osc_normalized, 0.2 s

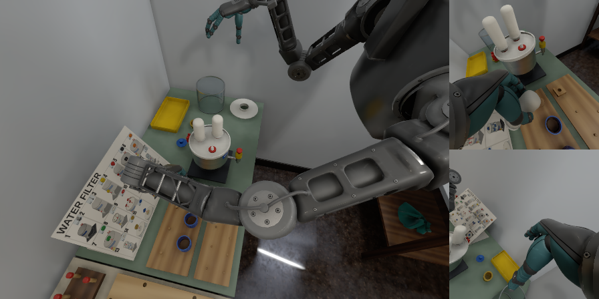R 509 -244 1254, 24 9 -97, 91 33 25, 96, tips 15 -12 123, 21 106 124, 4 106 125, -13 107 122. L 565 253 952, -22 24 -95, 6 97 23, 38, tips 15 -20 124, 23 -74 125, 6 -73 125, -10 -43 56. Base. Camera 374 519 1638, 8 -56 -82, -98 -19 3

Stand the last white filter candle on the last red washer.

[0.000, 0.000, 0.000, 0.000, 0.000, 0.000, -1.00, 0.000, 0.000, 0.000, 0.000, 0.000, 0.000, 0.000, 0.000, 0.000, 0.000, 0.000, 0.000, -0.032, -0.083, 0.100, -0.037, 0.139, 0.174, 0.51, 0.000, 0.000, 0.000, 0.000, 0.000, 0.000, 0.000, 0.000, 0.000, 0.000, 0.000, 0.000, 0.000, 0.000, 0.000]
